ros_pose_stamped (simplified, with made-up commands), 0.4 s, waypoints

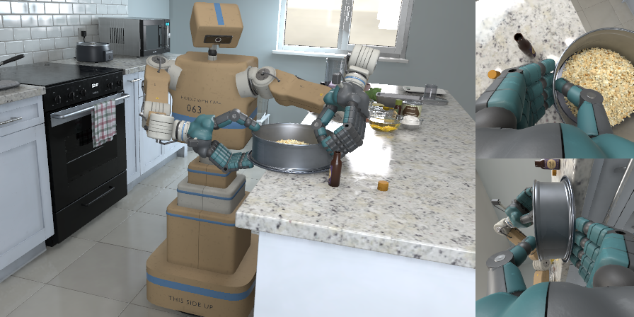R 635 326 955, -14 98 -9, 1 -9 -100, 73, tips 0 -50 180, 43 49 183, 14 49 183, -14 49 183, -43 49 183. L 663 556 984, 53 -21 -82, -38 -93 0, 0, tips 0 13 179, 43 -10 183, 14 -10 183, -14 -10 183, -43 -10 183. Camera 1873 639 1324, -92 -26 -31, -28 96 4
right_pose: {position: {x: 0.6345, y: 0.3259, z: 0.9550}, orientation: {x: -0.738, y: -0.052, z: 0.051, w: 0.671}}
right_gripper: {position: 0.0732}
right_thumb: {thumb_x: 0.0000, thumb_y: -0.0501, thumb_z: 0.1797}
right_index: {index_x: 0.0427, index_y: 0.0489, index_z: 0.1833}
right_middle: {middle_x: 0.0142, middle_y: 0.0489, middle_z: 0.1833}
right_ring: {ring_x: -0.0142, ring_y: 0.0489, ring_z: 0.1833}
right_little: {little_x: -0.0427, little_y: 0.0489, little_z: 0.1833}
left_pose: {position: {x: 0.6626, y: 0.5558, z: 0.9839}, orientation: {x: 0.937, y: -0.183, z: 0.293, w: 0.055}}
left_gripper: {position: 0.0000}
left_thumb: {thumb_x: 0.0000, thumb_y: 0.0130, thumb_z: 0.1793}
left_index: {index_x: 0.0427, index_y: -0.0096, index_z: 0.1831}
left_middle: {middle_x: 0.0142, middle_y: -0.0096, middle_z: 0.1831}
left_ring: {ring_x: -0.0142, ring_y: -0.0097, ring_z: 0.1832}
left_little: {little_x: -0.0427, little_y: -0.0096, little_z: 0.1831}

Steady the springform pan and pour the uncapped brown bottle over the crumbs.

right_pose: {position: {x: 0.6348, y: 0.3254, z: 0.9553}, orientation: {x: -0.736, y: -0.050, z: 0.052, w: 0.673}}
right_gripper: {position: 0.0585}
right_thumb: {thumb_x: 0.0000, thumb_y: -0.0362, thumb_z: 0.1786}
right_index: {index_x: 0.0427, index_y: 0.0410, index_z: 0.1833}
right_middle: {middle_x: 0.0142, middle_y: 0.0408, middle_z: 0.1833}
right_ring: {ring_x: -0.0142, ring_y: 0.0408, ring_z: 0.1833}
right_little: {little_x: -0.0427, little_y: 0.0409, little_z: 0.1833}
left_pose: {position: {x: 0.6624, y: 0.5566, z: 0.9849}, orientation: {x: 0.937, y: -0.181, z: 0.294, w: 0.057}}
left_gripper: {position: 0.0037}
left_thumb: {thumb_x: 0.0000, thumb_y: 0.0170, thumb_z: 0.1799}
left_index: {index_x: 0.0427, index_y: -0.0141, index_z: 0.1833}
left_middle: {middle_x: 0.0142, middle_y: -0.0141, middle_z: 0.1833}
left_ring: {ring_x: -0.0142, ring_y: -0.0141, ring_z: 0.1834}
left_little: {little_x: -0.0427, little_y: -0.0141, little_z: 0.1833}
